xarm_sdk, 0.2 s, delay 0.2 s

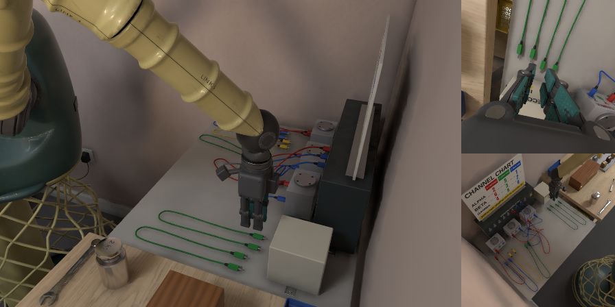R 612 -527 121, 0 0 -100, 58 81 0, 20. Base. Camera 401 -1113 709, 21 81 -55, 97 -26 0
arm.set_servo_cartesian([612.4, -527.1, 121.4, -180.0, 0.2, 144.3])
arm.set_gripper_position(151)
base.move(0.0, 0.0, 0.0)

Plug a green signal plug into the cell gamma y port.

arm.set_servo_cartesian([606.2, -509.2, 79.8, -180.0, 0.2, 142.9])
base.move(0.2, 0.0, 0.0)
